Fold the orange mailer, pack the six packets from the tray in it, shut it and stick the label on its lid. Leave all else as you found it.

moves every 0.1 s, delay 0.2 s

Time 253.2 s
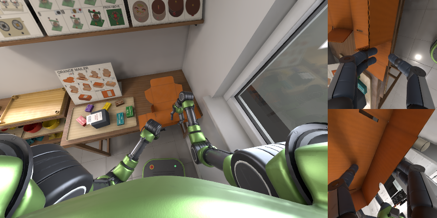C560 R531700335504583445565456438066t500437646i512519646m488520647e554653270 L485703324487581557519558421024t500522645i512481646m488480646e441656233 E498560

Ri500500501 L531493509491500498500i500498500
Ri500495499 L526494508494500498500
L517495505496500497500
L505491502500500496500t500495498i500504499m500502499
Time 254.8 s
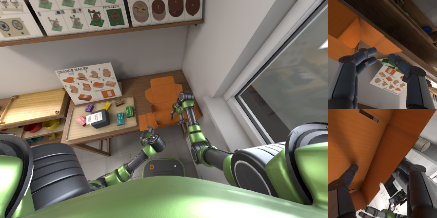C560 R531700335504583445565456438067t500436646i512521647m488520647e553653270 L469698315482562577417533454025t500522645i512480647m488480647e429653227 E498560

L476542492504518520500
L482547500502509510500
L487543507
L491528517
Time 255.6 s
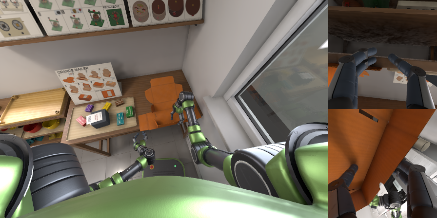C560 R531700335504583445565456438067t500436646i512520647m488520647e554653270 L455719316488550586401500486025t500522645i512480647m488480647e422651221 E498560

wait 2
L500500501
L500500502
L499501503
L500501503
hold
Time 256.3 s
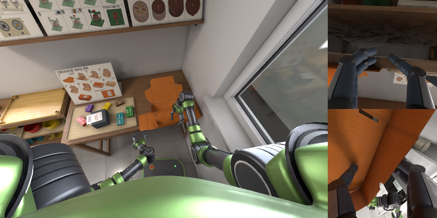C560 R531700335504583445565456438067t500436646i512520647m488520647e554653270 L455719318488550586401500486025t500522645i512480647m488480647e424651220 E498560

hold
hold
L494490503500503503500t500508500i500492500m500492500
L489480506499507506500t500516500i500484500m500484500
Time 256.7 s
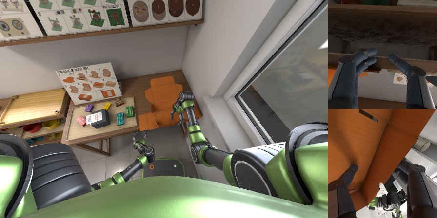C560 R531700335504583445565456438067t500436646i512520647m488520647e554653270 L455719318488550586401500486025t500522645i512480647m488480647e424651220 E498560

L485473508499510508500t500523500i500476500m500477500
L487470512499512507500t500532500i500473499m500471499
L491468521498514504500t500539500i500476500m500468498
L496467532497518501500t500542498m500472497
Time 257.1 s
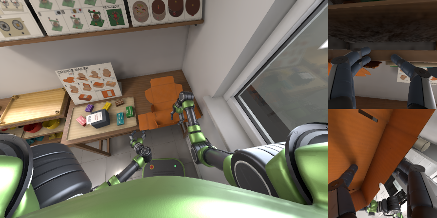C560 R531700335504583445564456438068t500435646i512519647m488520647e553653271 L451713319491551585400493494048t500528643i512462647m488462647e422649216 E498560

L497472533495519498500t500518499m500479497
L501473531495520496500t500500501m500489497
L506479530495521492500t500492502m500497499
L509485530495521489500m500501500
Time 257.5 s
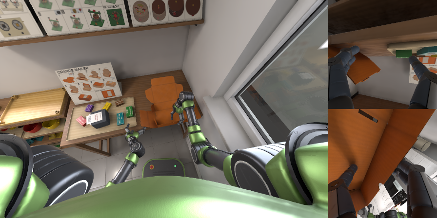C560 R531700335504583445564456437068t500435646i512519647m488520647e554653270 L450702327509556583402493516114t500568644i512443647m488431644e429647204 E498560

L510489531496521488500m500504501
L510490532496520488500t500498500m500506501
L510492531495520489500m500507501
L512495533493522488500m500507501
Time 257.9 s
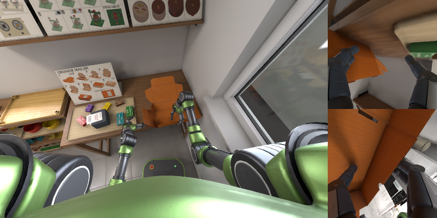C560 R531700335504584445564456437068t500434646i512519647m488520647e553653270 L454697338537558573409507541105t500560645i512442647m488432645e444649205 E498560

L514498537490524487500m500506501
L517499539488527486500m500505501
L519499538488528485500m500503501
L520502533488530484500
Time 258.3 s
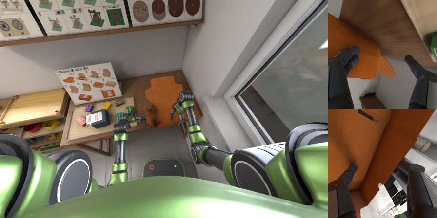C560 R531700335504584445564456437068t500434646i512519647m488520647e554653270 L458695350563556554425525562100t500559645i512442647m488441646e450654221 E498560

L521504528488531482500m500501501
L522506523489532481500m500500501
L524505520489532481500
L528505518490530483500
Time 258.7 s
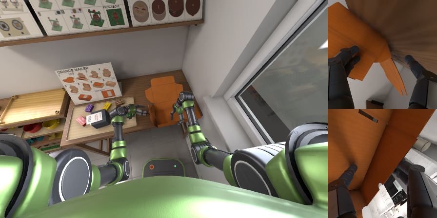C560 R531700335504584445564456437068t500434646i512519647m488520647e554653270 L466696360587546517460548578099t500559645i512442647m488443647e446656250 E498560

L532504515491528485500
L530501501495520489500
L523497485500510492500m500501500
L516495472503501495500
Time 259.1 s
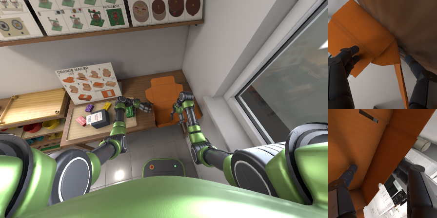C560 R531700334504583445564456437067t500435646i512519647m488520647e554653269 L477697365594525478502561579100t500559645i512442647m488442647e440648279 E498560

L513492467505497495500
L510494474
L506497485t500496501
hold
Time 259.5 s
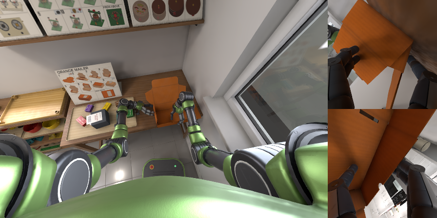C560 R531700334504583445564456438067t500435646i512519647m488520647e554653269 L482695356595520476509557582103t500563644i512442647m488443647e442650275 E498560

Lt500494502m500499500
L502501498t500493502m500499499
hold
R501509498496497496500 Lm500501500
